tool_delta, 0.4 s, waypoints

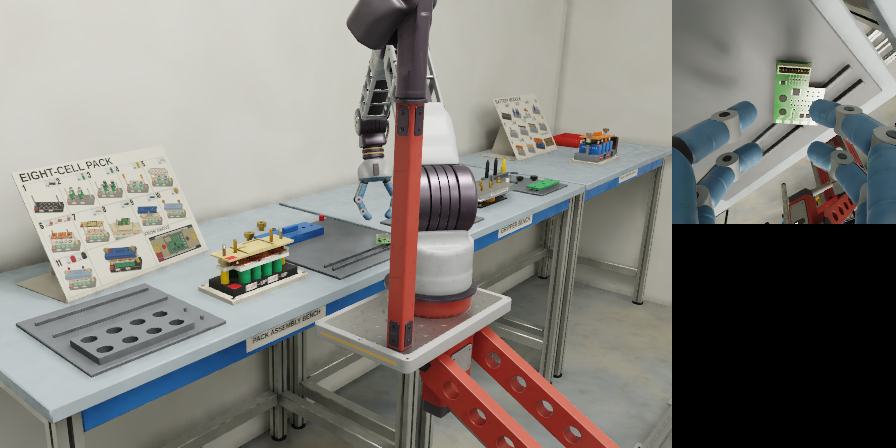R 120 485 1707, 9 96 -26, 100 -8 5, 38, tips 18 -27 146, 18 27 146, -18 26 146, -18 -26 146. Base. Camera 1430, 0 29 96, 100 -1 0

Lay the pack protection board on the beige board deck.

R516509520500500509501t500500500i500500500m500500500r500500500 B500500500
